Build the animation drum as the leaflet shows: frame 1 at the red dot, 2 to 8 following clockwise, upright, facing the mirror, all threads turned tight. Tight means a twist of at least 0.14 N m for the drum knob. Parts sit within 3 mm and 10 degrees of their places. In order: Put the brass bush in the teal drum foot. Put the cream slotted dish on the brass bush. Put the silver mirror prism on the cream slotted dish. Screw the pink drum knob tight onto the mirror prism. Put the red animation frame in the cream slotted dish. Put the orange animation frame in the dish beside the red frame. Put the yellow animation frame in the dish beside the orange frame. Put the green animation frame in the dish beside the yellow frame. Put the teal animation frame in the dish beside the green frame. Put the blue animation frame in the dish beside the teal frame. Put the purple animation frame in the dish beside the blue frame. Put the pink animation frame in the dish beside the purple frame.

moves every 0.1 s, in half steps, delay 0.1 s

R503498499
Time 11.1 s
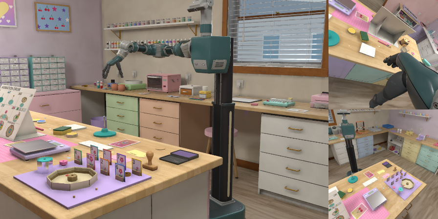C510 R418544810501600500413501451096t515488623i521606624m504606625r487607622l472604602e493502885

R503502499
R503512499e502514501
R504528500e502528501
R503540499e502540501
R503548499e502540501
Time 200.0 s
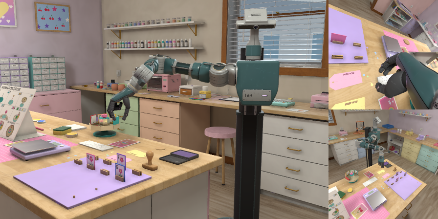C510 R451577621496600501402496482026t515526624i524567625m507568625r490541566l479539560e492522708

R522498367499470497500
R522498367501470498500
R520498366500470500500e497558388
R522498367498470499500
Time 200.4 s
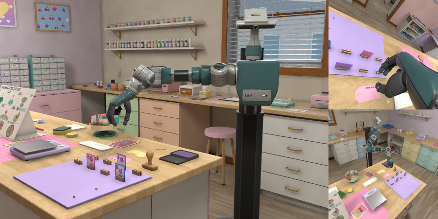C510 R455577593498600501408498461026t515526624i524567625m507568625r490541566l479539560e487537686

R522496367498470499500
R521498369498470499500
R519500368498470499500
R520510371498468499500
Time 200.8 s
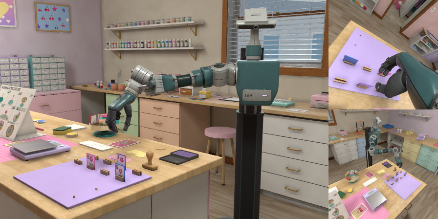C510 R459577569499600501417500444026t515527624i524567625m507568625r490541566l479539560e490545661

R519526379500470500500
R513560415499480502500e540510424
R507588457
R500586491
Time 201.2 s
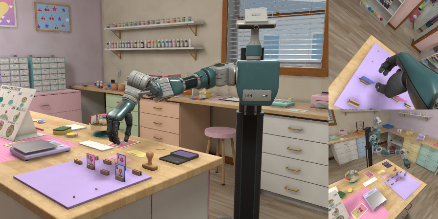C510 R464583540501600501432501427026t515527624i524567625m507568625r490541566l479539560e499547639

R499566502
R501534503
hold
hold
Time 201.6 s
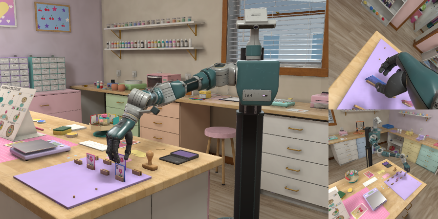C510 R463597539500600501432501427026t515527624i524567625m507568625r490541566l479539560e501552638

hold
R501498503
hold
R501504503t500504500i500496500m500495500
R496512505
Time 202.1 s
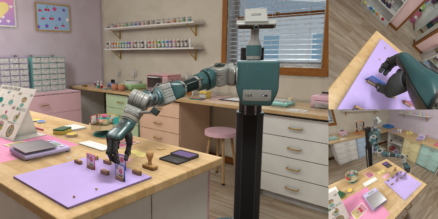C510 R463598539500600500432500427026t515527624i524567625m507568625r490541566l479539560e501552638

R493520506t500504500i500496500m500495500
R497522505t499504500i500496500m500495500
R503520503i500496500m500495500
R504516502t500504500i500496500m500495500
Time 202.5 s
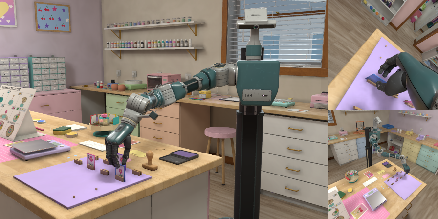C510 R462602539500600500432500427017t515531624i524563625m507562625r490541566l479539560e501554638

R502508501t500504500i500496500m500495500
Rt500504500i500496500m500495500
Rt500504500i500495500m500495500
Rt500504500i500495500m500495500
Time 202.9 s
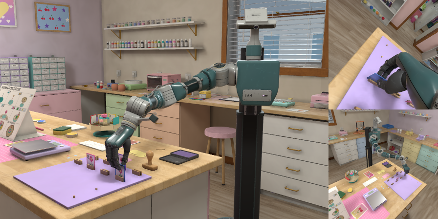C510 R462604539500600500432500427005t515536624i524557625m507555625r490541566l479539560e502555638

Rt500504500i500495500
R503494503t500501500m500499500
R503480503t500505498i499498499m499497498r500500499l500500499
R504456502t501511496i498497498m499495497r500500497l500500497
